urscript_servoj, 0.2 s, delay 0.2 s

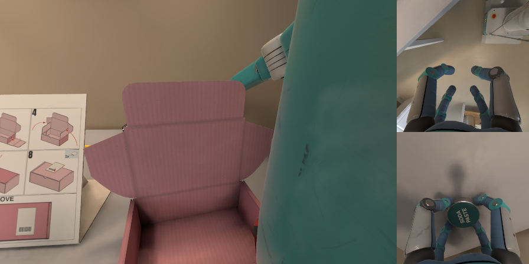R joints 34 73 -60 36 -73 65 -172, 350 -738 814, 0 1 -100, 71 -70 -1, 52, tips 0 -32 123, 33 0 123, 0 33 123, -32 0 123. L joints 67 55 -65 126 -105 92 -52, 380 190 984, 14 1 -99, -70 -71 -11, 44, tips 0 29 123, 29 0 123, 0 -29 123, -29 0 123. Torso joints 498. Base. Head -60 23. Camera 123 -80 1127, 46 -80 -40, -87 -50 0
servoj([0.5944, 1.2811, -1.0545, 0.6256, -1.2680, 1.1297, -3.0067]) # right
rq_move(150) # right
set_thumb([0.000, -0.032, 0.123]) # right
set_index([0.033, 0.000, 0.123]) # right
set_middle([0.000, 0.033, 0.123]) # right
set_ring([-0.032, 0.000, 0.123]) # right
servoj([1.1767, 0.9657, -1.1293, 2.2041, -1.8302, 1.5970, -0.9059]) # left
rq_move(165) # left
set_thumb([0.000, 0.029, 0.123]) # left
set_index([0.029, 0.000, 0.123]) # left
set_middle([0.000, -0.029, 0.123]) # left
set_ring([-0.029, 0.000, 0.123]) # left
set_torso([0.498])
set_base([0.000, 0.000, 0.0000])
set_head([-1.0472, 0.4070])

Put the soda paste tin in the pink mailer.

servoj([0.5941, 1.3034, -1.0540, 0.6574, -1.2684, 1.1344, -2.9908]) # right
rq_move(181) # right
set_thumb([0.000, -0.019, 0.119]) # right
set_index([0.016, 0.000, 0.118]) # right
set_middle([0.000, 0.016, 0.118]) # right
set_ring([-0.016, 0.000, 0.118]) # right
set_thumb([0.000, 0.030, 0.123]) # left
set_base([0.000, 0.000, -0.0003])
set_head([-1.0459, 0.4073])
